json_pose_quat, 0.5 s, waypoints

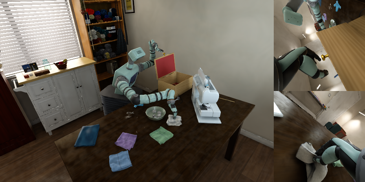R 688 -358 44, 5 -11 -99, 45 -88 12, 0, tips 13 29 105, 18 41 105, 7 41 105. L 404 335 413, 93 -8 -37, 4 99 -11, 22, tips 13 -15 104, 13 -63 105, 5 -37 62. Base. Camera 852 -1369 845, -38 80 -47, 92 39 -8
{"right": {"position": [0.688, -0.358, 0.044], "rotation": [0.061, 0.970, 0.235, 0.012], "gripper": 0.000, "thumb": [0.013, 0.029, 0.105], "index": [0.018, 0.041, 0.105], "middle": [0.007, 0.041, 0.105]}, "left": {"position": [0.404, 0.335, 0.413], "rotation": [0.560, -0.014, 0.826, -0.058], "gripper": 0.022, "thumb": [0.013, -0.015, 0.104], "index": [0.013, -0.063, 0.105], "middle": [0.005, -0.037, 0.062]}, "base": [0.000, 0.000, 0.000]}

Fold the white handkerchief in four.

{"right": {"position": [0.693, -0.366, 0.036], "rotation": [0.054, 0.981, 0.188, 0.008], "thumb": [0.017, 0.060, 0.090], "index": [0.015, 0.021, 0.094], "middle": [0.004, 0.033, 0.100]}, "left": {"position": [0.404, 0.336, 0.413], "rotation": [0.559, -0.012, 0.827, -0.056]}}
